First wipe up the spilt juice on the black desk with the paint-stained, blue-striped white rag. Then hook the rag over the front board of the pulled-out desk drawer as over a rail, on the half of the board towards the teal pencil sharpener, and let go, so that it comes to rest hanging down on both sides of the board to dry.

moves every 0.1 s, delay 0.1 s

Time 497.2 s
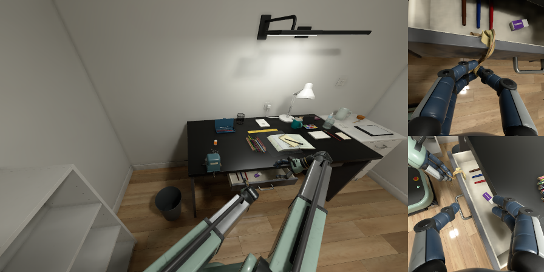C536 R616673395439574527524485596060t500461646i512538647m488538647e636626360 L570710382520581555596473504000t500508646i512496648m488497648e540653331

hold
hold
hold
hold
hold
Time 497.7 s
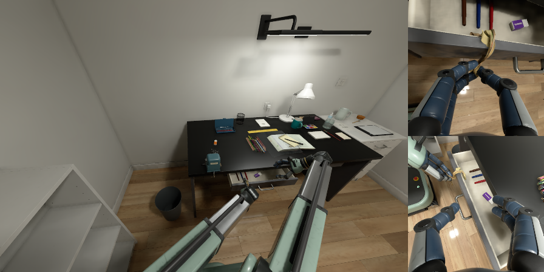C536 R616673395439574527524485596060t500461646i512538647m488538647e636626360 L570710382520581555596473504000t500508646i512496648m488497648e540653331

hold
hold
hold
hold
hold
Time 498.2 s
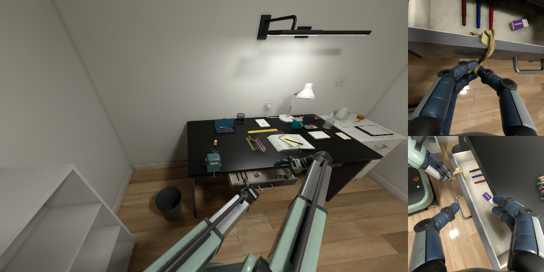C536 R616673395439574527524485596060t500461646i512538647m488538647e636626360 L570710382520581555596473504000t500508646i512496648m488497648e540653331

hold
hold
hold
hold
hold
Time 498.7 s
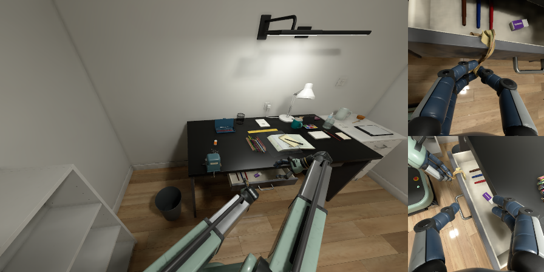C536 R616673395439574527524485596060t500461646i512538647m488538647e636626360 L570710382520581555596473504000t500508646i512496648m488497648e540653331

hold
hold
hold
hold
hold
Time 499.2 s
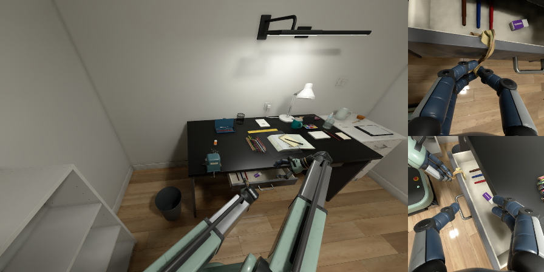C536 R616673395439574527524485596060t500461646i512538647m488538647e636626360 L570710382520581555596473504000t500508646i512496648m488497648e540653331

hold
hold
hold
hold
hold
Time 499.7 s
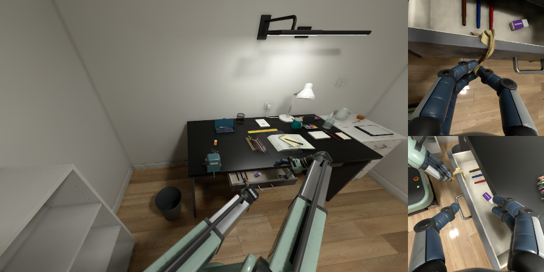C536 R616673395439574527524485596060t500461646i512538647m488538647e636626360 L570710382520581555596473504000t500508646i512496648m488497648e540653331

hold
hold
hold
hold
hold
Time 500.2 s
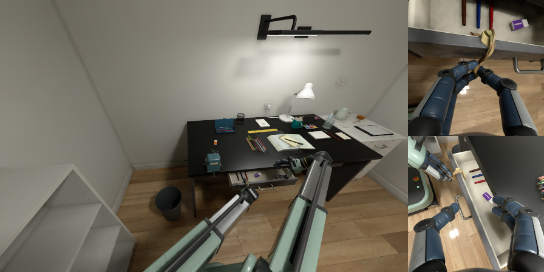C536 R616673395439574527524485596060t500461646i512538647m488538647e636626360 L570710382520581555596473504000t500508646i512496648m488497648e540653331

hold
hold
hold
hold
hold
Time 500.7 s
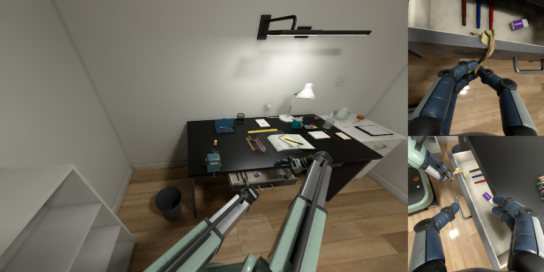C536 R616673395439574527524485596060t500461646i512538647m488538647e636626360 L570710382520581555596473504000t500508646i512496648m488497648e540653331

hold
hold
hold
hold
hold
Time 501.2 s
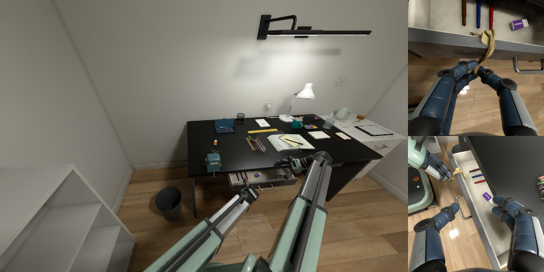C536 R616673395439574527524485596060t500461646i512538647m488538647e636626360 L570710382520581555596473504000t500508646i512496648m488497648e540653331

hold
L499490500
L499480500
L499472500
L499470500
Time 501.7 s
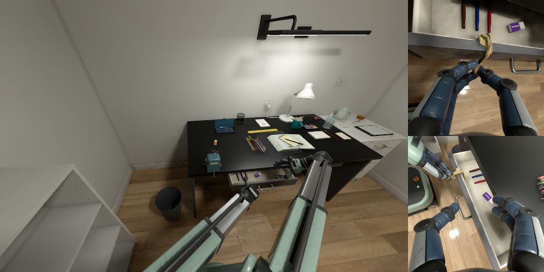C536 R616673395439574527524485596060t500461646i512538647m488538647e636626360 L570706382520581555596473504000t500508646i512496648m488497648e540651331

L499470503
L499473505
L498475508
L498478510501500500500
L498480511
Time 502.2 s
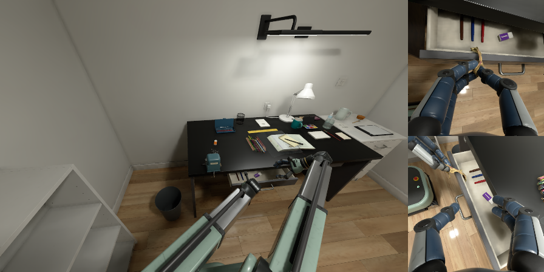C536 R616673395439574527524485596060t500461646i512538647m488538647e636626360 L570694383520581555596473504000t500508646i512496648m488497648e540641332

L498484510
L499495503
L500506495
L501516488
L501519487499500499500
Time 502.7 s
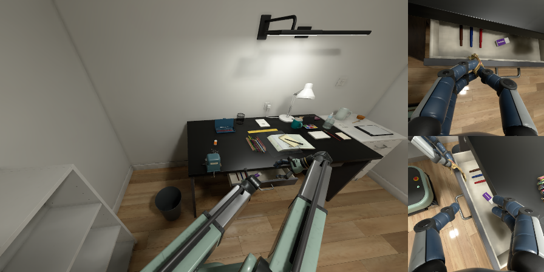C536 R616673395439574527524485596060t500461646i512538647m488538647e636626360 L570692385520580556596473504000t500508646i512496648m488497648e540638334

L501520489
L500520493
L500519496
L499518499
L499517500
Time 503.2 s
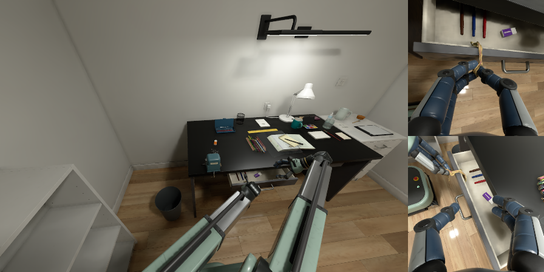C536 R616673395439574527524485596060t500461646i512538647m488538647e636626360 L570701381521581555596472504000t500508646i512496648m488497648e540645331

L499516501
L498512500
hold
L499500500
hold
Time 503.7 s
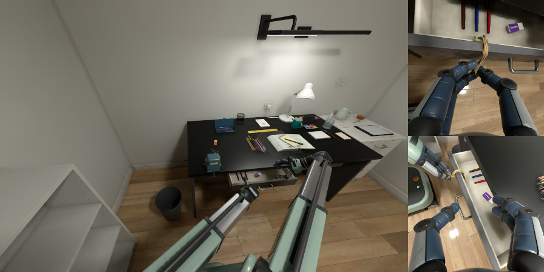C536 R616673395439574527524485596060t500461646i512538647m488538647e636626360 L570706382521581555596472504000t500508646i512496648m488497648e540650331

hold
hold
hold
hold
hold
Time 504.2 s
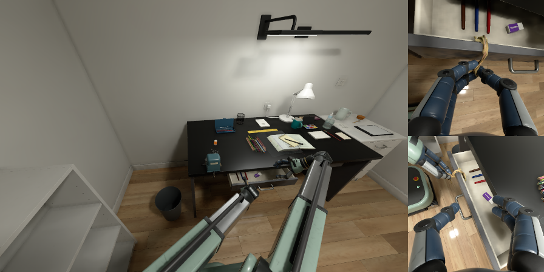C536 R616673395439574527524485596060t500461646i512538647m488538647e636626360 L570706382521581555596472504000t500508646i512496648m488497648e540650331

hold
hold
hold
hold
hold
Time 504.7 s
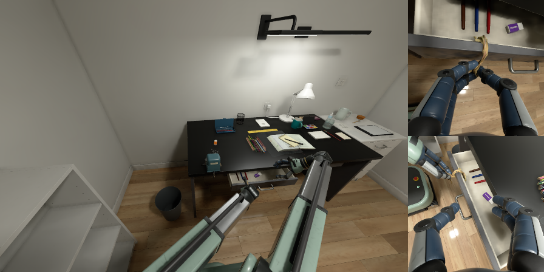C536 R616673395439574527524485596060t500461646i512538647m488538647e636626360 L570706382521581555596472504000t500508646i512496648m488497648e540650331

hold
hold
hold
hold
hold
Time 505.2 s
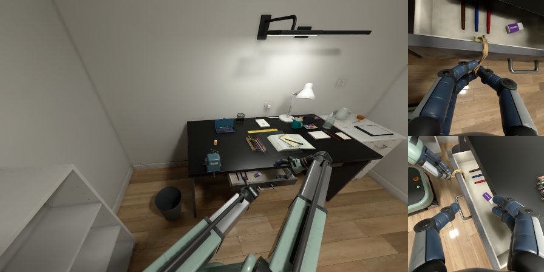C536 R616673395439574527524485596060t500461646i512538647m488538647e636626360 L570706382521581555596472504000t500508646i512496648m488497648e540650331

Lt500490495i500508496m500508496
Lt500498497i500500498m500499498
Lt500510499i500488499m500487499
Lt500515499i500483499m500482499
Lt500516500i500483500m500482500
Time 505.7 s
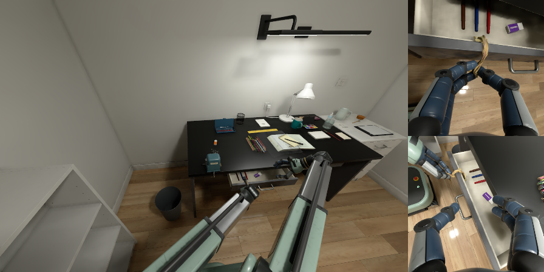C536 R616673395439574527524485596060t500461646i512538647m488538647e636626360 L570706382521581555596472504003t500511645i512491646m488492646e540650331

Lt500509500m500490500
Li500495500
Li500499500
L499497498t500503500i500497500m500497500
L497491493
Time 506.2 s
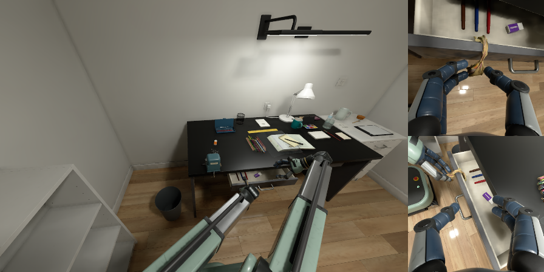C536 R616673395439574527524485596060t500461646i512538647m488538647e636626360 L570706382521581555596472504028t500523645i512478646m488478646e540650331

L496485487m500497500
L495480484
L494480483t500510500i500490500m500490500
L492481485500501501500t500521500i500479500m500479500
L490482487501504501500t500524500i500476500m500476500
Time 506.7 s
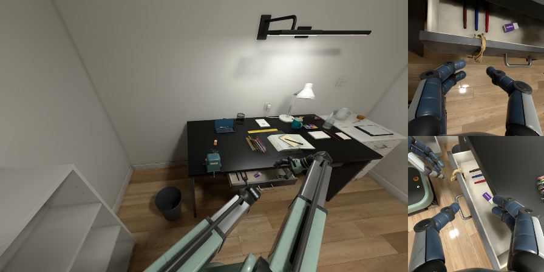C536 R616673395439574527524485596060t500461646i512538647m488538647e636626360 L568700376521581555596472504042t500530645i512471646m488471647e538645326

L486481490503509502500i500482500
L482481492505513502500
L478480493507517503500m500496500
L475479494507519503500
L473479495508520504500
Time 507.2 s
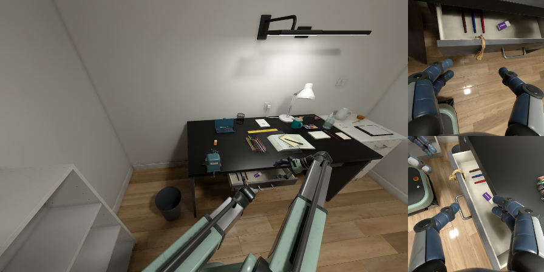C536 R616673395439574527524485596060t500461646i512538647m488538647e636626360 L562692372528578556596476487084t500551645i512450647m488450647e529639321

L473478495507520504500
L473478495508520504500
L474478494507519503500
L476481495507518503500
L479483496506516503500
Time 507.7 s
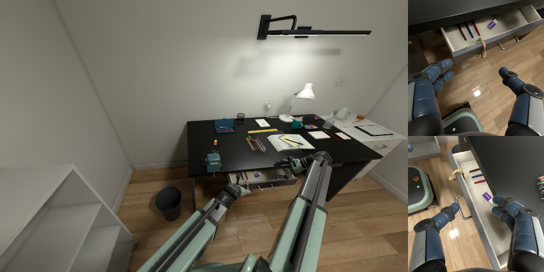C536 R616673395439574527524485596060t500461646i512538647m488538647e636626360 L551683369540574555589484457085t500551645i512450647m488450647e513634317

L483486497505513503500
L488490497503509502500
hold
hold
L499499500
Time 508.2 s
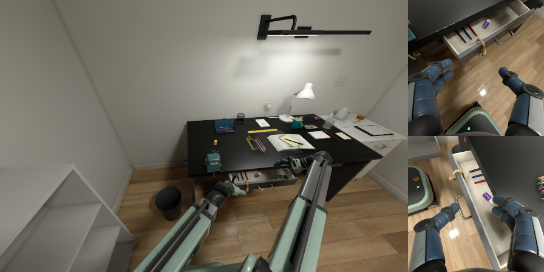C536 R616673395439574527524485596060t500461646i512538647m488538647e636626360 L546678368546572552582490443085t500551645i512450647m488450647e503630316

hold
hold
hold
hold
hold
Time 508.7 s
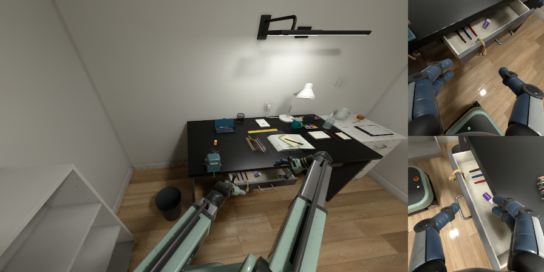C536 R616673395439574527524485596060t500461646i512538647m488538647e636626360 L546678368546572552582490443085t500551645i512450647m488450647e503630316

hold
hold
hold
hold
hold
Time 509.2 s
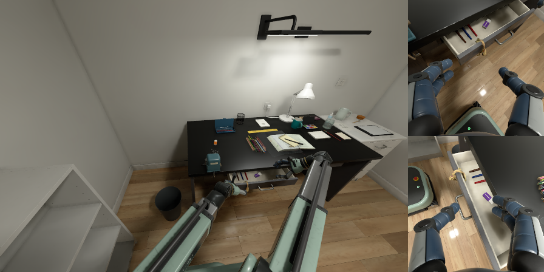C536 R616673395439574527524485596060t500461646i512538647m488538647e636626360 L546678368546572552582490443085t500551645i512450647m488450647e503630316

hold
hold
hold
hold
hold
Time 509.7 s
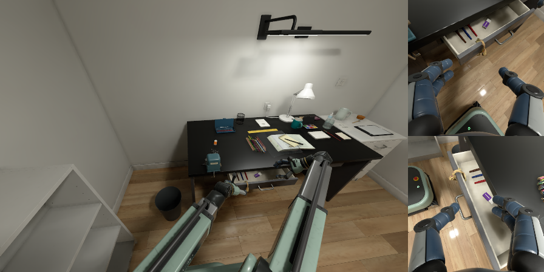C536 R616673395439574527524485596060t500461646i512538647m488538647e636626360 L546678368546572552582490443085t500551645i512450647m488450647e503630316

done
